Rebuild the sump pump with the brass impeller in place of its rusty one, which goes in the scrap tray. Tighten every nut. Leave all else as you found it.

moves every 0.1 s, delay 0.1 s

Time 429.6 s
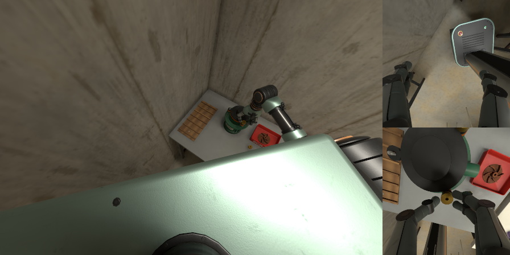C564 R581667339500600499600500495024t500479645i512520646m488521646e605611264 L432704224500600500600500494126t500575646i512426647m488426647e440597162

R500499498500440500500i500502500
R500499498500440500500
R500499499500439500500
R501499499500440500500
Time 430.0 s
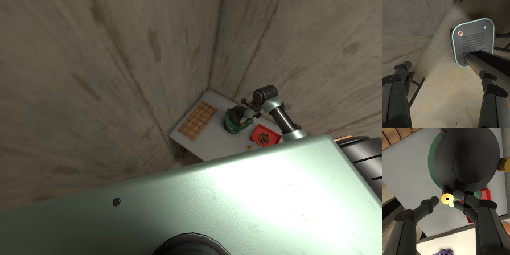C564 R581666338500600499577500564028t500477645i512522646m488522646e606611264 L432704224500600500600500494126t500575646i512426647m488426647e440597162

R501500499500439500500
R501500499500439500500
R500499500500440500500
R500499500500440500500
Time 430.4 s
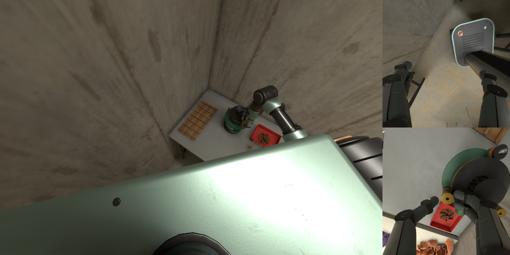C564 R581667338501600500493500600028t500477645i512522646m488522646e606611263 L432704224500600500600500494126t500575646i512426647m488426647e440597162

R500499500500439500500
R500499500499440500500
R500499501500441500500
R500500501500440500500
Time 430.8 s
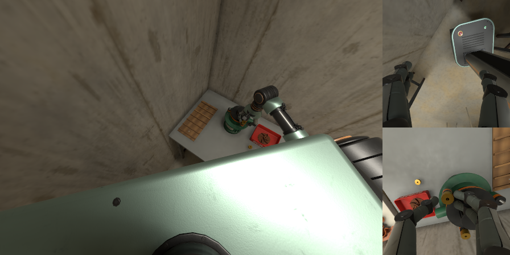C564 R581666338501600500421501561028t500477645i512522646m488522646e606610263 L432704224500600500600500494126t500575646i512426647m488426647e440597162

R500500500500439500500
R499499500500439500500
R499499501500439500500
R499499501500440500500
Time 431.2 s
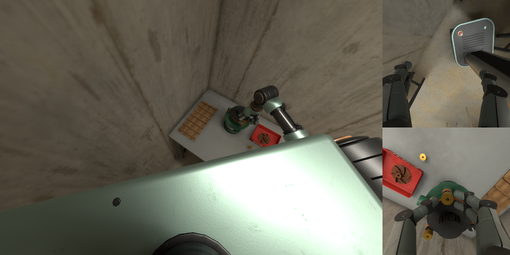C564 R581667339500600501402500480028t500477645i512522646m488522646e607610263 L432704224500600500600500494126t500575646i512426647m488426647e440597162

R499499501500440500500
R499499500500440500500
R499501500500439500500
R499503500500442500500
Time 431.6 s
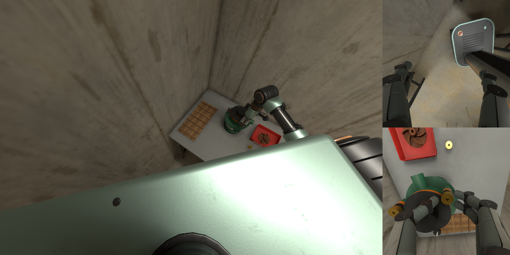C564 R581667339500600500441500419028t500477645i512522646m488522646e606610264 L432704224500600500600500494126t500575646i512426647m488426647e440597162

R499503500500449500500
R499503499500459500500
R499502499500477500500
hold
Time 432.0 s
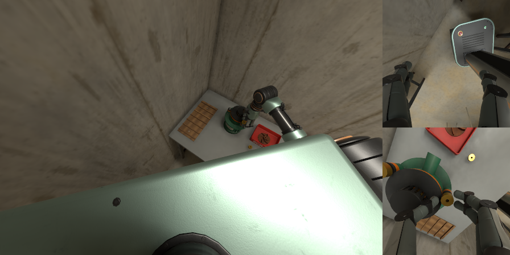C564 R581668339499600500513500401028t500477645i512522646m488522646e605611264 L432704224500600500600500494126t500575646i512426647m488426647e440597162

hold
hold
Rt500505500i500496500m500496500
R500499500500502500500
R500499500500505500500t500505500m500496500
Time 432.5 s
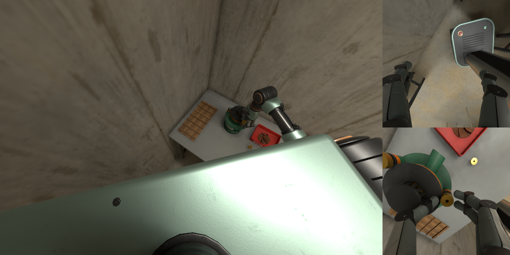C564 R581668339499600500516500401025t500479645i512521646m488521646e605611264 L432704224500600500600500494126t500575646i512426647m488426647e440597162

R500499500500509500500t500505500i500496500m500496500
R500499499500519500500i500496500m500496500
R500499499500531499500t500499500i500496500m500499500
R500500499500544499500t500506498i500497499m500496499
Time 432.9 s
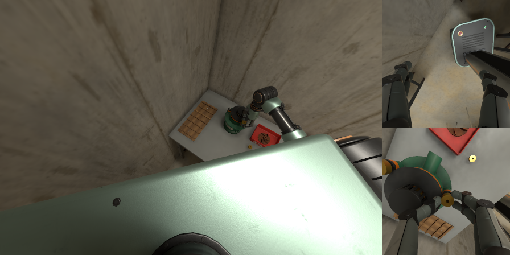C564 R581668339499600500496500400018t500482646i512517646m488518647e605611263 L432704224500600500600500494126t500575646i512426647m488426647e440597162

R500500499500554500500t500513494i500493497m500492497
R500500499501559500500
R500499499500559500500t500512495
R500499499500560500500t500512495i500493497m500491497
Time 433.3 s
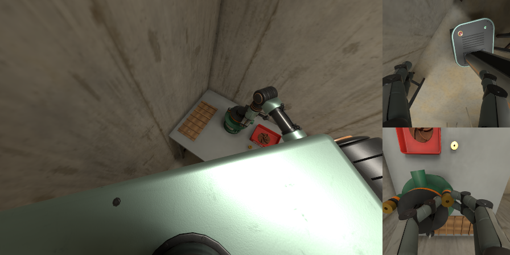C564 R581669339500600501429500430015t500484645i512516646m488517646e605611263 L432704224500600500600500494126t500575646i512426647m488426647e440597162

R500499499500560500500
R499499499500560500500t500513495i500492497
R499499499500560500500
R499499499500561500500m500490497
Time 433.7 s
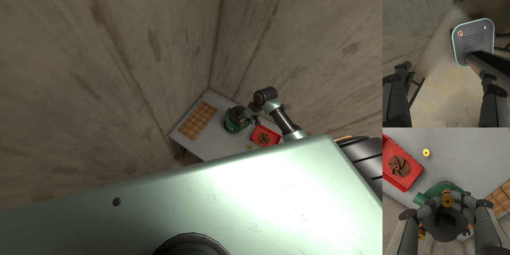C564 R582669339500600500400500506015t500484645i512516646m488517646e606611263 L432704224500600500600500494126t500575646i512426647m488426647e440597162

R499499499500560499500i500491498
R499499499500559499500t500514494i500491497
R499499500500560500500i500490497m500489496
R499499500500561500500
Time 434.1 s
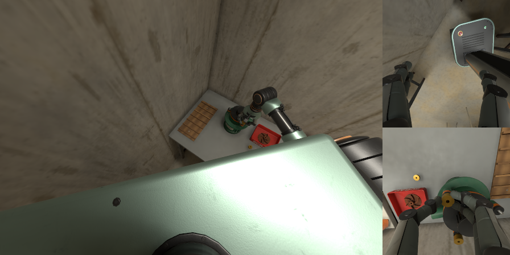C564 R581668338501600500430501571015t500484645i512516646m488517646e605611263 L432704224500600500600500494126t500575646i512426647m488426647e440597162

R499499500500561500500
R499499500500560500500t500516493i500489496m500488495
R499499500500561500500
R500499500500560500500
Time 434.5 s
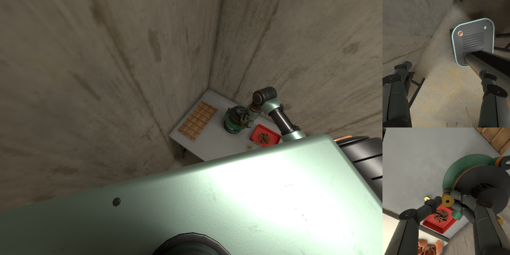C564 R581669338500600499518501598014t500484645i512516646m488516646e605612263 L432704224500600500600500494126t500575646i512426647m488426647e440597162

R500499500500560499500m500488496
R500499500500560499500
R500499500500561500500
R500499500500561500500
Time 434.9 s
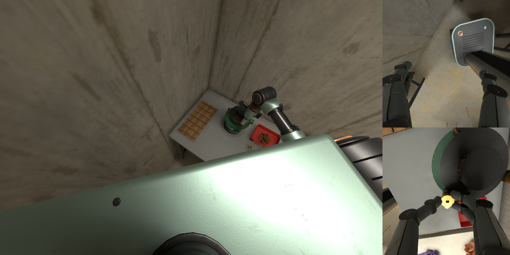C564 R581669338500600499585500552014t500484645i512516646m488516646e605612263 L432704224500600500600500494126t500575646i512426647m488426647e441597162

R500499500500560500500
R501499500500561500500
R501499500500558500500
R501499499500550500500
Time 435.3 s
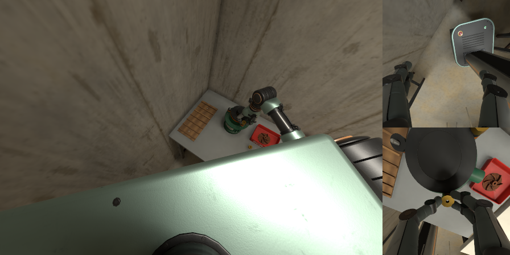C564 R581669339499600500596501471014t500484645i512515646m488516646e605612263 L432704224500600500600500494126t500575646i512426647m488426647e440597162

R500499499500540500500
R500499499500522500500
R500499499500509500500
hold
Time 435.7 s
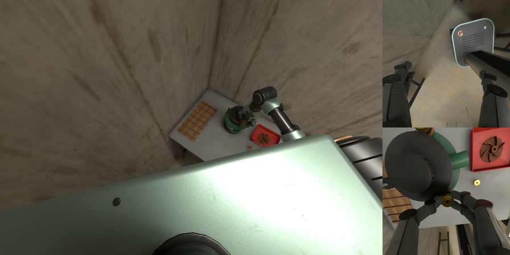C564 R581669339499600500572500431014t500484645i512515646m488516646e605612263 L432704224500600500600500494126t500575646i512426647m488426647e440597162

hold
hold
R500497499500497500500t500512495i500492497m500491497
R500495499500493500500t500504499i500497499m500497499
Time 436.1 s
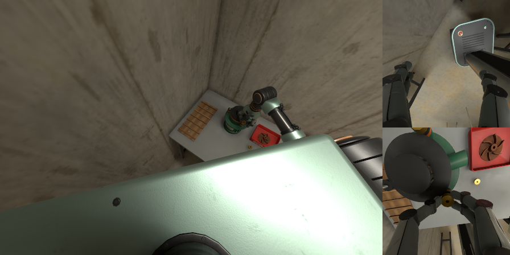C564 R581669339499600500573500432015t500484645i512515646m488516646e605612263 L432704224500600500600500494126t500575646i512426647m488426647e440597162

R500494498500482500500t500499500i500501500m500501500
R499493498500470500500t500498500i500502500m500502500
R499494498500456500500t500497499i500504500m500503500
R499497499500446500500t500497499i500504500m500504500
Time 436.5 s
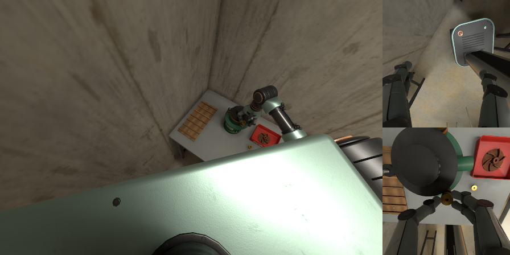C564 R580667339499600499590500456019t500481646i512517646m488518646e605611264 L432704224500600500600500494126t500575646i512426647m488426647e440597162

R500499499500441500500
R500500499500441500500t500497500i500502500
R500500499500440500500i500502500m500502500
R500499499500439500500
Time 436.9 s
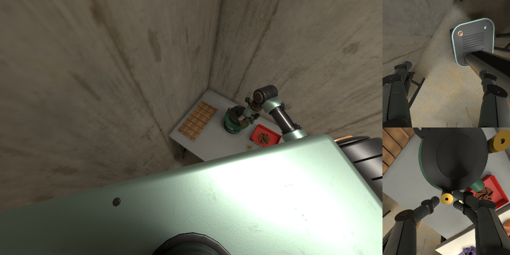C564 R581667339500600499589500545026t500478645i512521646m488521646e605611264 L432704224500600500600500494126t500575646i512426647m488426647e440597162

R500499498500439500500
R500499498500439500500
R500499499500439500500
R501499500500439500500
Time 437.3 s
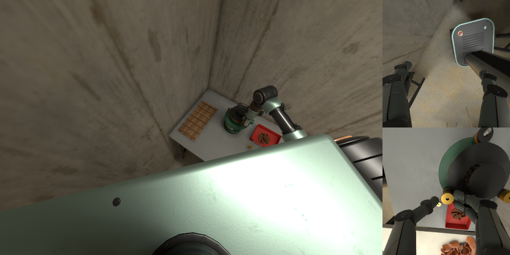C564 R581667338500600500535500594028t500477645i512522646m488522646e606611263 L432704224500600500600500494126t500575646i512426647m488426647e440597162

R501500500500439500500
R501500500500440500500
R500499500500439500500
R500499500500440500500
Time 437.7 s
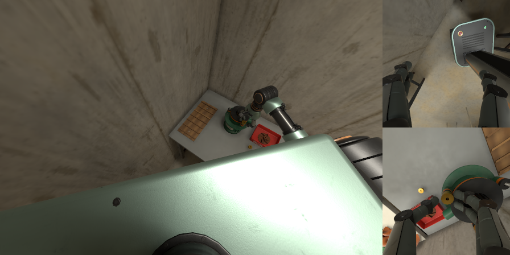C564 R581667338501600500453500588028t500477645i512522646m488522646e606611263 L432704224500600500600500494126t500575646i512426647m488426647e440597162

R500499500500439500500
R500499501500439500500
R499499501500439500500
R499499501500440500500
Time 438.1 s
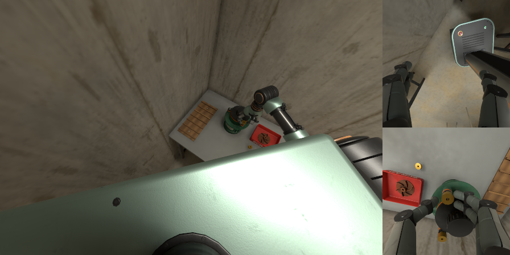C564 R582667339500600501403500522028t500477645i512522646m488522646e607610263 L432704224500600500600500494126t500575646i512426647m488426647e440597162

R499499500500440500500
R499499500500439500500
R499500500500439500500
R499500501500439500500
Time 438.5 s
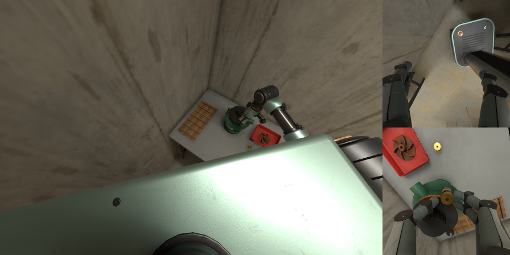C564 R581667339500600501419500441028t500477645i512522646m488522646e607610263 L432704224500600500600500494126t500575646i512426647m488426647e440597162

R499501501500440500500
R499502500500442500500
R499503499500450500500
R499503499500461500500
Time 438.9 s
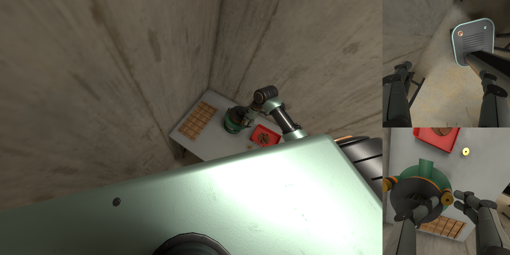C564 R581668339499600500496500400028t500477645i512522646m488522646e606611264 L432704224500600500600500494126t500575646i512426647m488426647e440597162

R499502499500478500500
hold
hold
hold
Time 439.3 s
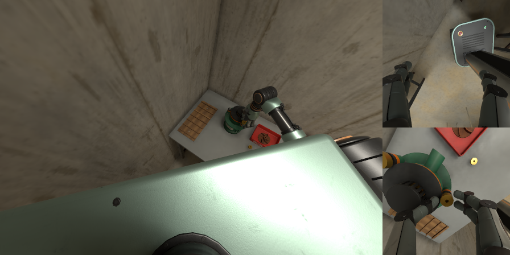C564 R581668339499600500516500401028t500477645i512522646m488522646e605611264 L432704224500600500600500494126t500575646i512426647m488426647e440597162

Rt500504500i500496500m500495500
R500499500501502500500
R500499500501505500500
R500499500500509500500t500504500i500496500m500495500
R500499500500519500500i500496500
R500499500500531500500t500499500m500499500
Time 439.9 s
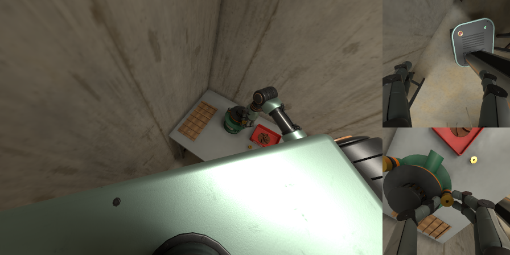C564 R581668339499600500506500400019t500482645i512517646m488517647e605611263 L432704224500600500600500494126t500575646i512426647m488426647e440597162

R500500499500543499500t500506498i500496499m500495498
R500500499500553500500t500513494i500491496m500489495
R500499500500558500500t500515494i500491496m500488495
R500499499500559500500m500489496
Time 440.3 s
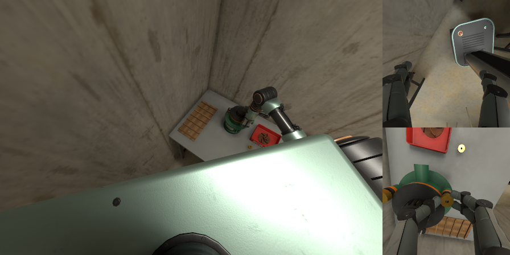C564 R581669339500600501454501411016t500482645i512516646m488516646e605611263 L432704224500600500600500494126t500575646i512426647m488426647e440597162

R500499499500560500500i500491497
R500499499500559500500t500514495m500488496
R500499499500560500500
R499499499500560500500i500490497
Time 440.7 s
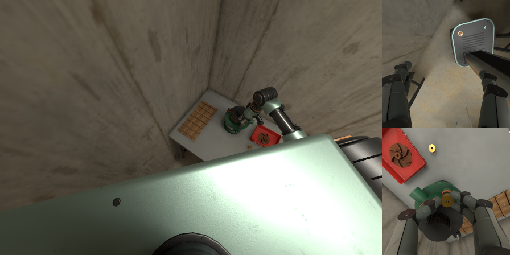C564 R581669339500600500401500485015t500484644i512516646m488516646e606611263 L432704224500600500600500494126t500575646i512426647m488426647e440597162

R499499499500560500500t500514494i500489496m500487495
R499499499500560500500t500515494
R499499500500561500500t500515493m500486495
R499499500500560500500t500516493i500488496
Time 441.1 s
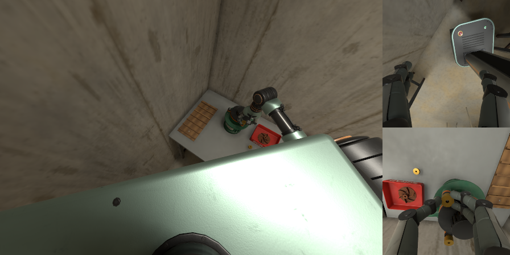C564 R581669338500600500423500564015t500484645i512515646m488516646e605611263 L432704224500600500600500494126t500575646i512426647m488426647e440597162

R499499500500560500500
R499499500500560500500t500518492i500487495m500485494
R499499500500560500500
R500499500500561500500
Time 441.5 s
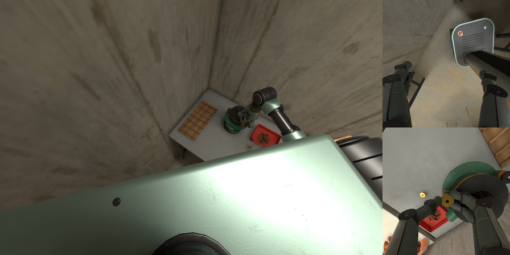C564 R581669338500600500485500599015t500484645i512515646m488516646e605612263 L432704224500600500600500494126t500575646i512426647m488426647e440597162

R500499500500560500500
R500499500500560500500
R500499500500560500500
R500499500500561500500
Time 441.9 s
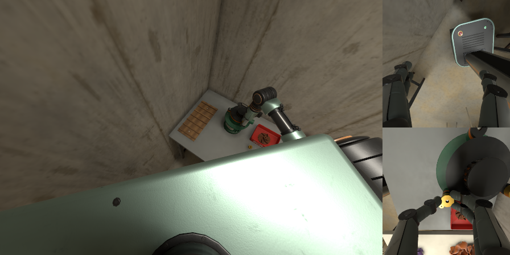C564 R581669338500600500564500577015t500484645i512515646m488516646e605612263 L432704224500600500600500494126t500575646i512426647m488426647e440597162

R501499499499559499500
R501499497499550500500i500492497m500481493
R501499497500539500500
R501499496500524500500i500495498m500480492
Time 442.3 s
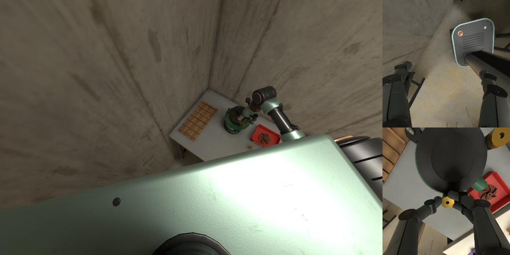C564 R580669339499600500600501501013t500484645i512510644m488519647e605612263 L432704224500600500600500494126t500575646i512426647m488426647e440597161

Rt500518492m500478492
hold
hold
Rt500509496i500499499m500488496
Rt500499500i500500499m500499500
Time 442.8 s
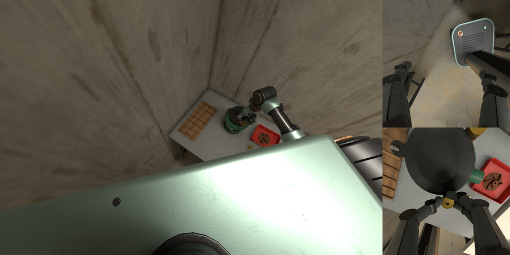C564 R581669339500600500599501487012t500485644i512508644m488519647e605612263 L432704224500600500600500494126t500575646i512426647m488426647e440597161

Rt500498500i500502500m500501500
Rt500498500i500503500m500503500
Rt500497500i500504501m500504500
Rt500493500i500512501m500507499
Rt500492500i500515502m500504499
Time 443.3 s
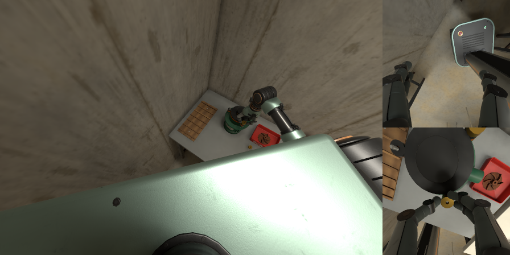C564 R581668339500600500599500487021t500480645i512513644m488523647e605612263 L432704224500600500600500494126t500575646i512426647m488426647e440597161

Rt500495501i500516502
Ri500510501
Ri500502500m500499500
Ri500498500
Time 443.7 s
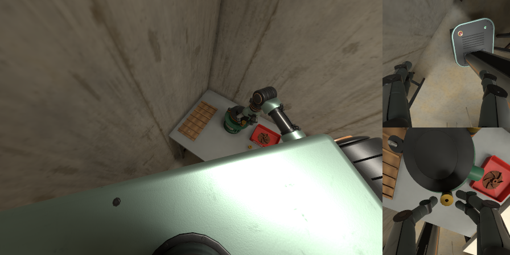C564 R581668339499600500599501487034t500474646i512527646m488525646e605612263 L432704224500600500600500494126t500575646i512426647m488426647e440597162

hold
hold
hold
R499494499
R499484500
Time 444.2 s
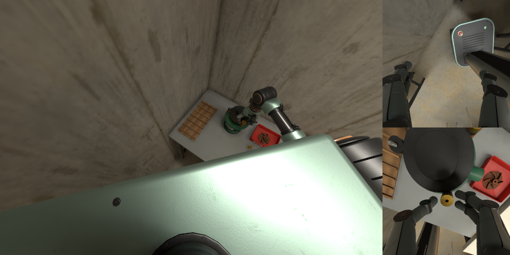C564 R581668339499600500599501487032t500475646i512524646m488524646e605611263 L432704224500600500600500494126t500575646i512426647m488426647e440597162

R502481497500496500500
R505485492500488500500
R510493483500475500500
R516498474500463500500
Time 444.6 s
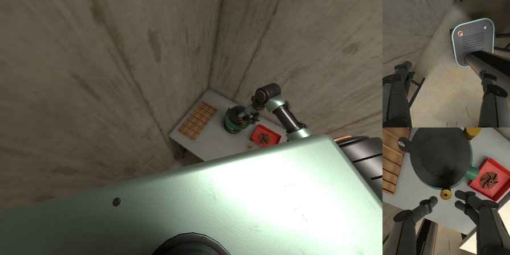C564 R581663337500600500600500495032t500475646i512524646m488524646e610607263 L432704224500600500600500494126t500575646i512426647m488426647e440597162

R521505468500453500500
R522513466500448500500
R520523470499446500500
R516530477499447500500
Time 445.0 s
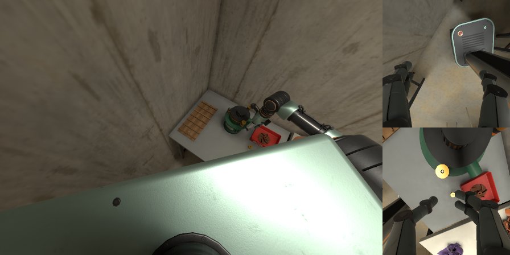C564 R589665326500600500585500553032t500475646i512524646m488524646e625590257 L432704224500600500600500494126t500575646i512426647m488426647e440597162

R514534484500448500500
R512536489500450500500
R511537492500451500500
R511537494500451500500
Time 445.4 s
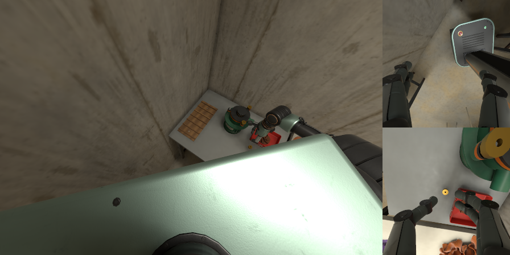C564 R596680318500600500520500598032t500475646i512524646m488524646e623594249 L432704224500600500600500494126t500575646i512426647m488426647e440597162

R511536495500452500500
R513536494500451500500
R513535494500451500500
R513529494501458499500
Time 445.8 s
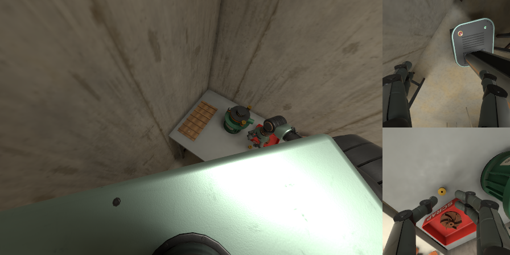C564 R600694316500600500462500592032t500475646i512524646m488524646e617601246 L432704224500600500600500494126t500575646i512426647m488426647e440597162

R510522495501469499500
R506512497500483500500
R502504499500493500500
hold
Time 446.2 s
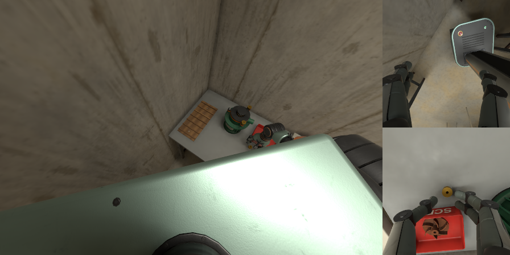C564 R604704314500600500425500566032t500475646i512524646m488524646e612606245 L432704224500600500600500494126t500575646i512426647m488426647e440597162

hold
hold
hold
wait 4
R498509499
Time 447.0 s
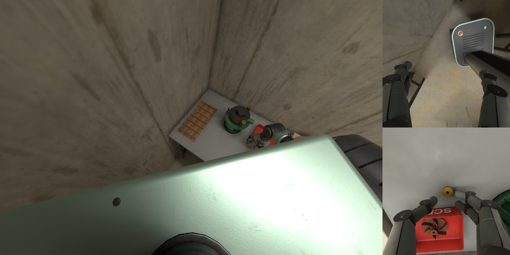C564 R604704314500600500424500565032t500475646i512524646m488524646e613606245 L432704224500600500600500494126t500575646i512426647m488426647e440597162

R496519499
R496522499
R498519500
R499512500
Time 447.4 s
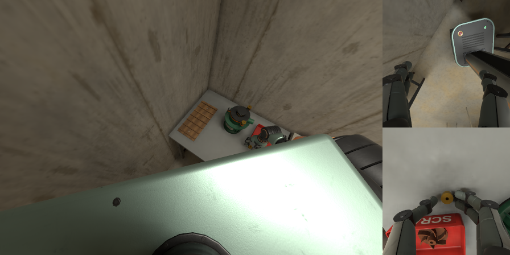C564 R604712313500600500424500565032t500475646i512524646m488524646e606611246 L432704224500600500600500494126t500575646i512426647m488426647e440597162

hold
hold
hold
Rt500509499i500493500m500492500
Rt500512499i500489500m500489500
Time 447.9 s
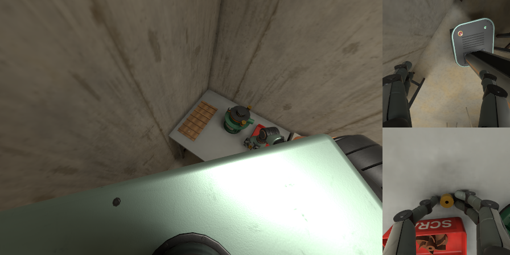C564 R603713313500600500424500565032t500475646i512524646m488524646e605612246 L432704224500600500600500494126t500575646i512426647m488426647e440597162

Ri500489500m500489500
Rt500506498i500496499m500496499
Rt500515493i500491496m500490495
Rt500524487i500484492m500483491
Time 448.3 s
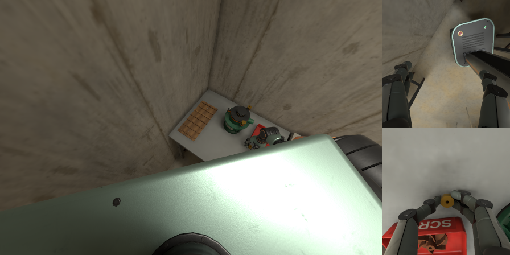C564 R604713313500600500424500565018t500482646i512517647m488517647e606612246 L432704224500600500600500494126t500575646i512426647m488426647e440597162

R500494500500499500500t500523489m500482492
R500484501500497500500t500516493i500489496m500487495
R497471503500490500500m500486495
R493461505500479500500
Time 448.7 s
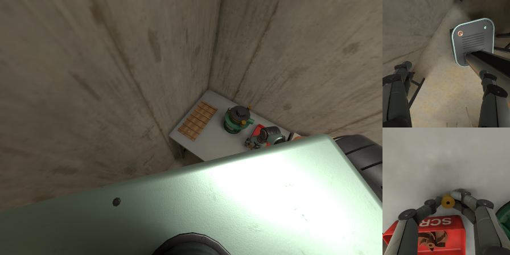C564 R604710313500600500423500564015t500484644i512516646m488518646e607610246 L432704224500600500600500494126t500575646i512426647m488426647e440597162

R487450509500468500500
R482443512500461500500t500518492i500487495m500484494
R478439514500458500500t500520490i500485494m500482493
R475440514499457500500t500523488i500483492m500480491
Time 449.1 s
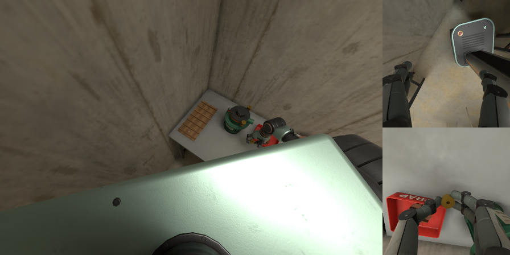C564 R598688318500600501402500521016t500484644i512516646m488518646e621597249 L432704224500600500600500494126t500575646i512426647m488426647e440597162

R472443517499457500500
R470445521500457500500i500483493
R468451528500457500500t500522489
R466457537500456500500
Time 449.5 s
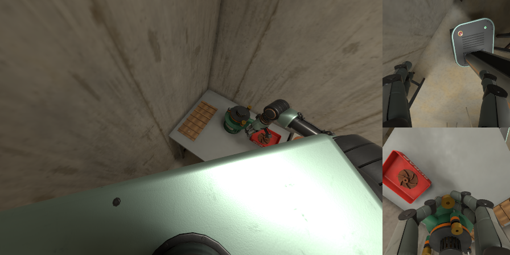C564 R587665325500600501408501461015t500485644i512516645m488518646e623594257 L432704224500600500600500494126t500575646i512426647m488426647e440597162

R465468546499457500500
R467479552500458500500
R469489555500459500500
R473496555500459500500
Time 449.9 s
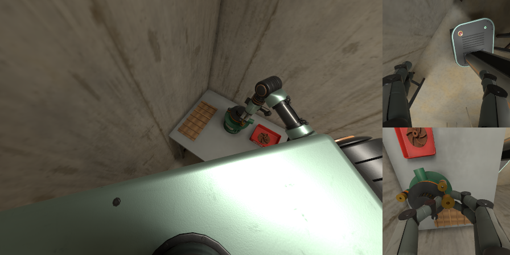C564 R574654344499600501445500416015t500485644i512516645m488518646e598614274 L432704224500600500600500494126t500575646i512426647m488426647e440597162

R477501550500462499500
R483505539500470499500
R489509527501479499500
R496512513501489500500
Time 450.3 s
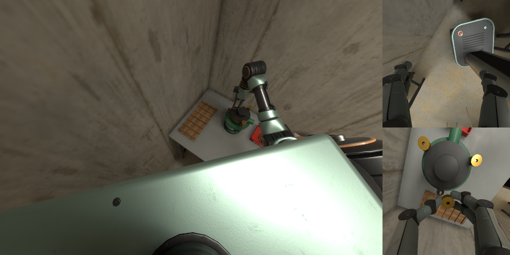C564 R567654362499600499487499401015t500485644i512516645m488518646e582616287 L432704224500600500600500494126t500575646i512426647m488426647e441597161

R500511504501496500500
R501506499501499500500t500518492i500488496m500483494
Rt500515494i500490497m500486495
hold
